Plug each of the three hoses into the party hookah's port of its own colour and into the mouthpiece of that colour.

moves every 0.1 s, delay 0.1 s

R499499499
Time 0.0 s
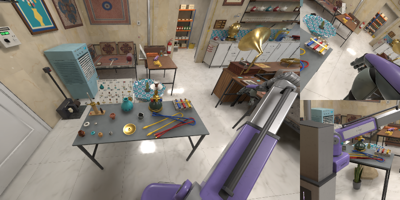C542 R663612382500600500505500600093t515490622i521603619m504605623r487605619l472601598e648571339

Rm500499500
Ri498500500m500485501r500493502l500498501
Ri496500500m500461494r500464501l501481507
R500499500i495500500m501442477r501442485l504457503
Rm502448466r503438464l509439482
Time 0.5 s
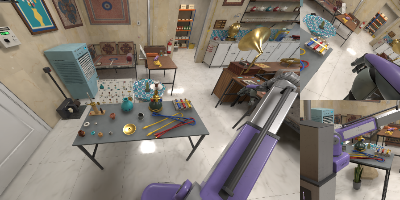C542 R663612382500600500505500600081t515490622i518603619m504568618r487572621l473583605e648571339

Rm502469470r504460461l509450468
Ri499500500m501488483r503483471l507473470
Rm501496493l503492483
Rm500499497l502499495
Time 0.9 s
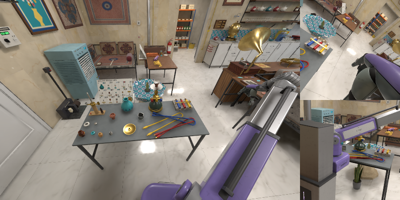C542 R663612383500600500505500600065t515490622i516603619m506537588r491532581l481533574e648571339

Rr500499497l501499498 B496503500
Rl501500498 B485511500
B473519500
B467524500
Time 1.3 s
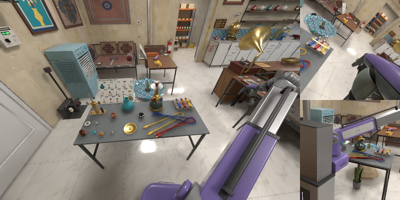C541 R660613378500600500506500600065t515490622i516603619m506536587r491531578l481532571e644571334

B470522500
B480514500
hold
hold
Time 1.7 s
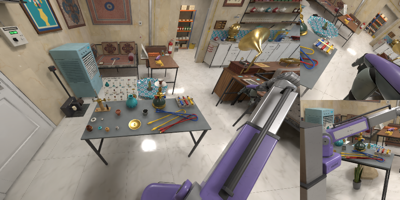C540 R664609385500600500506500600065t515490622i516603619m506536587r491531578l481532570e649568343

hold
hold
hold
R490506499501499500500t500503501i500498501
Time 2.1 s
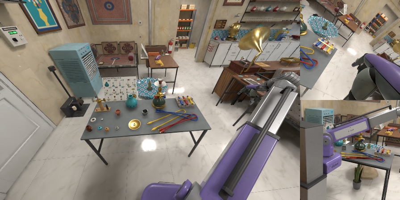C541 R664609385500600500506500600065t515490622i516603619m506536587r491531578l481532570e648568342

R480514500501497501500t500510502i500492503m500499498r500500498l501500499
R468523500502495501500t500503500i500498501m500500501r500500499l501500500
R461528500502495502500t500505500i500495501m500499500
R456532500502494502500t500518501i500483503m500499497r500499497l501499498
